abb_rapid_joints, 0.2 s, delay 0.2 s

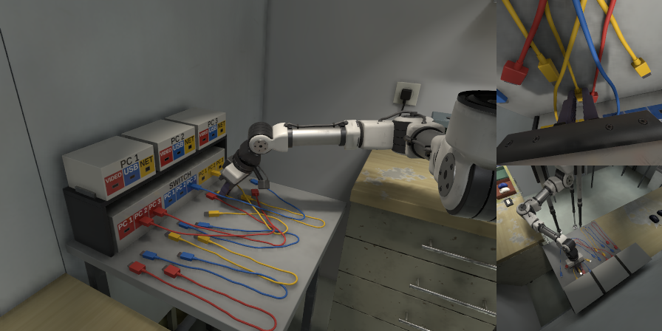R joints 67 81 -97 103 65 -59 31, 827 -110 16, 49 9 -87, -17 99 0, 13. Torso joints 627. Base. Camera 250 507 502, 56 -71 -43, -77 -63 3
MoveAbsJ [67.4,81.0,-97.1,102.8,64.8,-58.9,31.4], vmax, fine, tool0;
g_MoveTo 12.8;
Set_torso [626.6];
Set_base [0.0,0.0,0.0];

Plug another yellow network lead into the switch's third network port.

MoveAbsJ [68.7,82.5,-95.3,105.2,66.4,-60.8,31.6], vmax, fine, tool0;
g_MoveTo 0.0;
Set_base [0.1,0.0,0.0];
